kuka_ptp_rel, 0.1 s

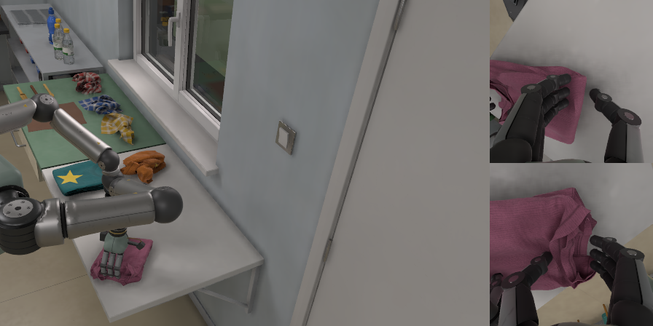R joints 92 31 -117 115 -68 -4 -41, 398 -148 796, -10 -3 -99, -83 -54 10, 59, tips 0 -40 145, 23 37 147, 0 38 147, -23 38 147. L joints 92 9 -119 87 -52 13 23, 489 -21 786, -13 -19 -97, 82 54 -21, 31, tips 0 39 145, 23 -10 147, 0 -10 146, -23 -10 147. Torso joints 715. Base. Camera -295 -1128 2049, 67 49 -55, 65 -75 12

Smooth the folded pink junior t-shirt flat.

R: PTP_REL {A1 -0.07, A2 0.67, A3 -0.14, A4 1.13, A5 -0.04, A6 -0.57, A7 0.38}
R: GRIP(59.7)
L: GRIP(31.3)
